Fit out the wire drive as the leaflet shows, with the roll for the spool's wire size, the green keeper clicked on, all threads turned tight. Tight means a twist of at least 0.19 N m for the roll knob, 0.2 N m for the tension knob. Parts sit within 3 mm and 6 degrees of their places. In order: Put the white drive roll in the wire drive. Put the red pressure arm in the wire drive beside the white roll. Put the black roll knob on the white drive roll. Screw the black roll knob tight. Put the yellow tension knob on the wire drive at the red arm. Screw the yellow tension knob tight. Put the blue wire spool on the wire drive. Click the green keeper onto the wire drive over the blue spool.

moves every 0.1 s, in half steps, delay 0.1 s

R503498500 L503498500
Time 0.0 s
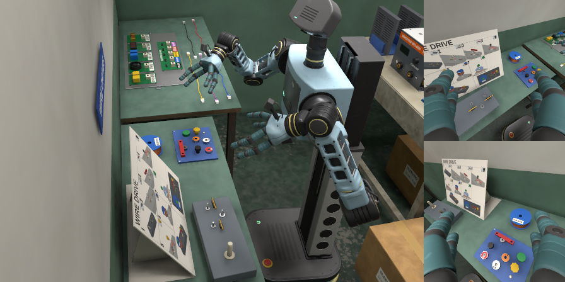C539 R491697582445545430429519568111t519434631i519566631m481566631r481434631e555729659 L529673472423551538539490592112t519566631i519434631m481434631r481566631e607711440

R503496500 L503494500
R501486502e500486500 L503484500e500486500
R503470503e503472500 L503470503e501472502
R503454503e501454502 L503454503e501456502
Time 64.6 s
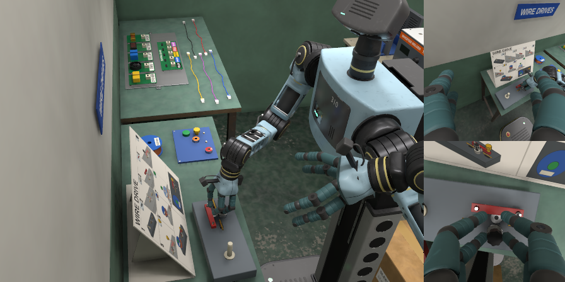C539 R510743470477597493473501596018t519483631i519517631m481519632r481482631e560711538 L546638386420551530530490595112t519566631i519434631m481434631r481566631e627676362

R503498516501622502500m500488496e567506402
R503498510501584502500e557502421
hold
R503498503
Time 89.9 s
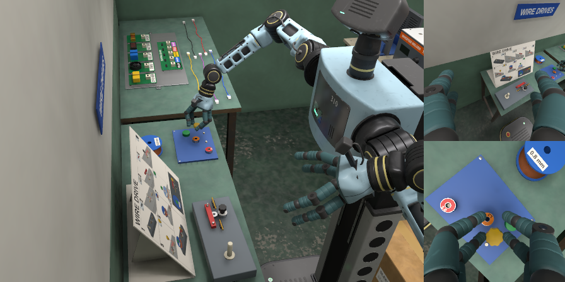C539 R490743579470593477412482545021t518481631i519519631m481520632r481480632e568649604 L546638387420551530530490595112t519566631i519434631m481434631r481566631e627676363

R532474387552374530500m500494498r500506498
R533486391553372527500r500506498
R529492399553372527500m500493498
R527496406553372524500m500493498
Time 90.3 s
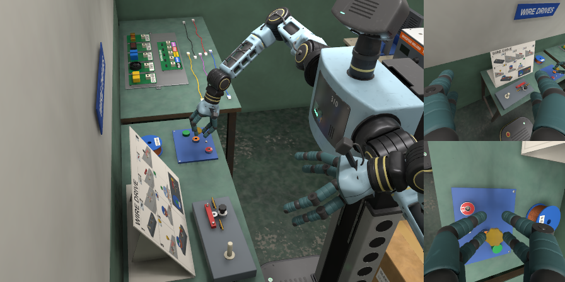C539 R495739561469593483411465472020t518482631i519518631m481520632r481480632e569647604 L546638387420551530530490595112t519566631i519434631m481434631r481566631e627676363

R525498413554372523500r500507498
R523498417555372520500m500493497r500507497
R520498422555372517500m500492497
R515498426557372516500r500508497e468552482
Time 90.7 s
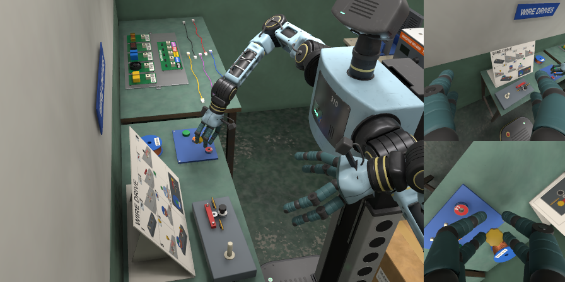C539 R499739547467594489458475413020t518482631i519518631m481520631r481480631e566653603 L546638387420551530530490595112t519566631i519434631m481434631r481566631e627676363

R512498429557370513500
R508496427558370512500
R504494428559370509500m500492498r500509498
R501494425559370506500m500491498
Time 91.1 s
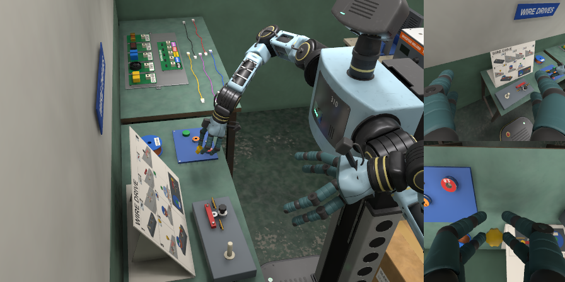C539 R501739536466594495528505404020t518482631i519518631m481520631r481480631e561662600 L546638387420551530530490595112t519566631i519434631m481434631r481566631e627676363

R499492422558370505500m500491497
R496490418559372504500r500510497
R494490413560372501500m500490497
R493490405560372498500
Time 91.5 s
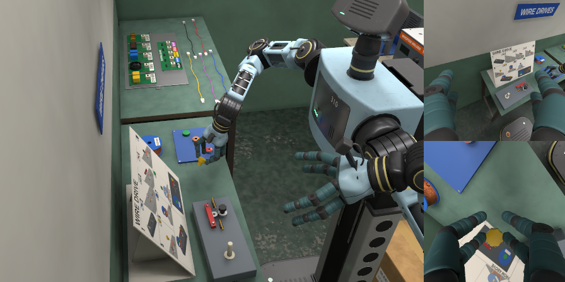C539 R501738523465594501582531452020t518482631i519518631m481520631r481480631e552671593 L546638387420551530530490595112t519566631i519434631m481434631r481566631e627676363

R492490398562370497500
R492490391560370495500m500490497r500511497
R493490383561372492500
R495492373559374491500m500489497r500511496
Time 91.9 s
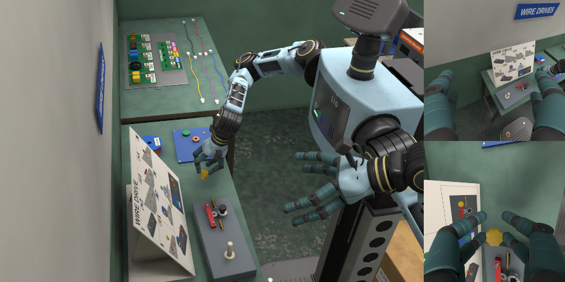C539 R499737507464593507590532528020t518482631i519518631m481520631r481480631e540678579 L546638387420551530529490595112t519566631i519434631m481434631r481566631e627676363

R498496373557382490500
R503498382549398491500r500512496
R503504402539418491500
R504506425528440493500m500488496
